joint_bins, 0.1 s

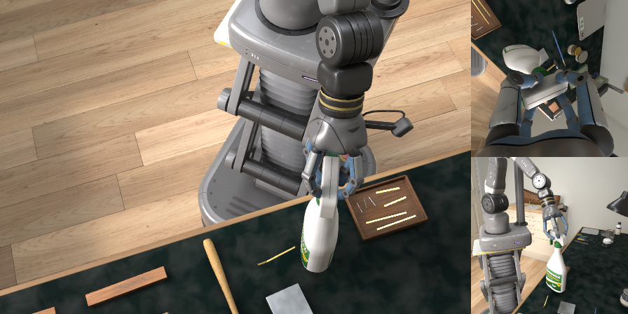R joints -37 8 122 -21 23 78, 369 220 296, 46 17 -87, 83 -44 35, 31, tips 0 -21 122, 22 0 122, 0 23 122, -22 0 122. Torso joints 306. Camera 773 320 1155, -39 -25 -88, -46 89 -5

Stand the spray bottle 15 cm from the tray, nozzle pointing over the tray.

121 129 127 110 138 167 32 128 128 128 128 128 128 128 128 128 128 128 128 128
